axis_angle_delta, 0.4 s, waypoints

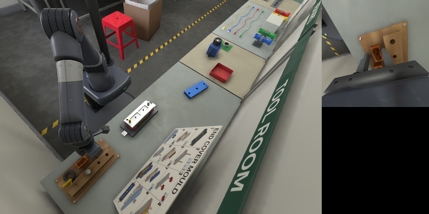R 416 -316 29, 0 0 -100, 100 -1 0, 38. Base. Camera 711 -314 721, -26 46 -85, 78 62 9

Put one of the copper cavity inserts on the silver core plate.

position: 0.0 0.0 -0.2; gripper: 0.0
base: 0.0 0.0 0.0
